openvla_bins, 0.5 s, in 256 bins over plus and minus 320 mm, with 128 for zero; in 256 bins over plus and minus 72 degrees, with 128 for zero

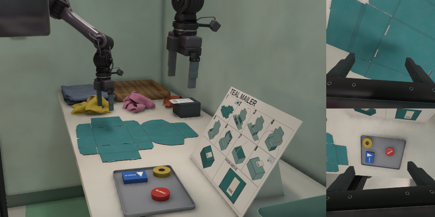R 50 -86 985, -6 93 35, 42 34 -84, 110. L -262 -13 1606, 2 97 24, 58 18 -80, 105. Base. Camera 535, 1 -96 -27

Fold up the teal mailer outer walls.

111 164 160 134 139 143 255 128 128 128 128 128 128 243 128 128 128
